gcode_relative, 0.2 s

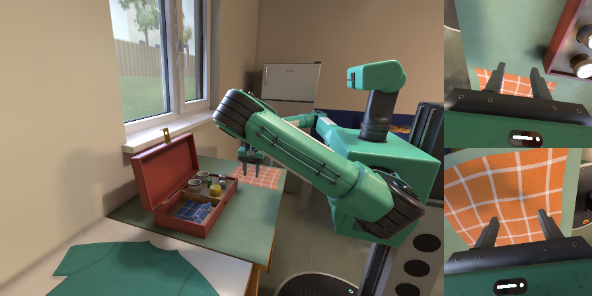R 427 -360 60, 0 7 -100, -100 7 1, 68. L 451 -99 105, -1 -14 -99, 100 -1 -1, 44. Base. Camera 290 775 516, 31 -90 -31, -94 -33 2

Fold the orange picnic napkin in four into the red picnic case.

T1 G91 G1 X14.5 Y-35.3 Z13.2 A3.6 B0.0 C1.3 S52.3
T2 G91 G1 X3.1 Y-47.3 Z-9.9 A-1.5 B0.1 C0.5 S44.4
